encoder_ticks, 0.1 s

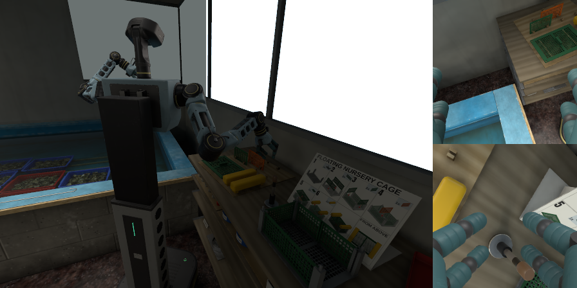R joints -47 23 63 127 -142 86 -101, 198 -605 240, 19 -40 -89, -33 -89 33, 32, tips 18 -24 131, 19 24 131, -19 24 131, -19 -24 131. L joints 65 64 -22 95 -67 91 -131, 493 275 589, 37 -71 -60, -93 -33 -17, 112, tips 19 66 131, 19 -66 131, -19 -66 131, -19 66 131. Torso joints 891. Base. Camera -798 -545 641, 92 21 -34, 23 -97 2
1508,2304,2763,3494,434,3022,897,32,18,-24,131,19,24,131,-19,24,131,-19,-24,131,2786,2779,1803,3129,1282,3085,559,112,19,66,131,19,-66,131,-19,-66,131,-19,66,131,891,0,0,2048

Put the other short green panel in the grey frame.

1550,2384,2646,3499,404,3009,902,32,18,-25,131,19,25,131,-19,25,131,-19,-25,131,2785,2779,1803,3129,1282,3085,558,112,19,66,131,19,-66,131,-19,-66,131,-19,66,131,891,0,0,2048
